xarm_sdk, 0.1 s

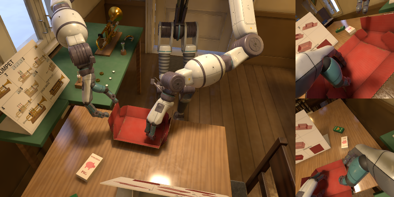R 652 -407 901, 11 74 -67, 64 -56 -52, 50, tips 21 23 153, 30 93 154, 6 93 155. L 673 -204 762, 0 1 -100, -86 52 0, 50, tips 22 -23 154, 30 -93 154, 6 -94 154. Camera 1324 -274 1591, -72 4 -69, 4 100 1
right.set_servo_cartesian([651.8, -407.2, 901.1, -142.1, -32.4, 26.2])
right.set_gripper_position(357)
right.move_thumb(21.3, 22.7, 153.5)
right.move_index(30.1, 93.1, 154.1)
right.move_middle(6.0, 93.0, 155.2)
left.set_servo_cartesian([672.8, -204.2, 762.3, 179.8, 0.2, -121.1])
left.set_gripper_position(357)
left.move_thumb(21.5, -23.1, 153.7)
left.move_index(29.9, -93.3, 154.5)
left.move_middle(6.1, -93.7, 154.2)

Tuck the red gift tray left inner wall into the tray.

right.set_servo_cartesian([673.4, -393.4, 900.0, -151.5, -34.6, 36.9])
right.set_gripper_position(360)
right.move_thumb(21.3, 22.8, 153.5)
right.move_middle(5.9, 93.6, 155.3)
left.set_servo_cartesian([671.7, -202.8, 749.7, 180.0, 0.4, -120.8])
left.set_gripper_position(371)
left.move_thumb(23.8, -22.0, 154.3)
left.move_index(29.8, -95.7, 154.9)
left.move_middle(6.0, -94.1, 154.0)
